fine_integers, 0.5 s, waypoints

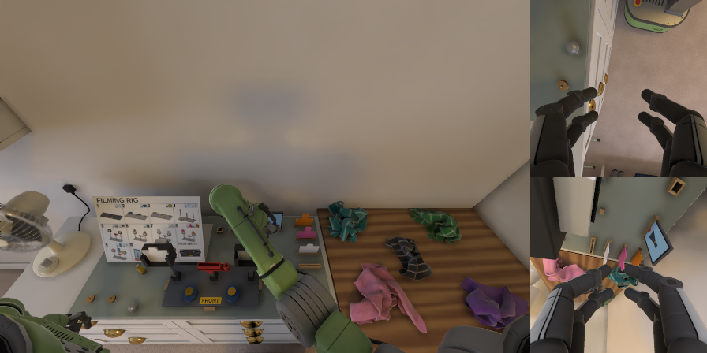R 507 -20 259, 21 -50 -84, 93 37 1, 17, tips 19 -17 146, 18 16 146, -18 16 147, -18 -16 146. L 196 549 138, 0 0 -100, -99 -16 0, 59, tips 18 38 146, 18 -37 147, -18 -37 147, -18 37 147. Base. Camera 115 3 886, 72 0 -70, 0 -100 0
50697,-1995,25924,14832,21679,-4248,1656,1889,-1662,14628,1842,1594,14630,-1842,1566,14659,-1842,-1554,14622,19595,54935,13836,23934,-20289,36,5856,1795,3771,14641,1842,-3685,14657,-1842,-3744,14660,-1842,3748,14678,0,0,0

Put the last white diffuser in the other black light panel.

52025,-18021,12982,18578,18669,-6044,1627,1890,-1641,14620,1842,1627,14633,-1842,1505,14658,-1842,-1559,14618,19583,54947,13829,23935,-20285,37,5849,1790,3756,14640,1842,-3722,14666,-1842,-3752,14656,-1842,3773,14662,6,-6,-3
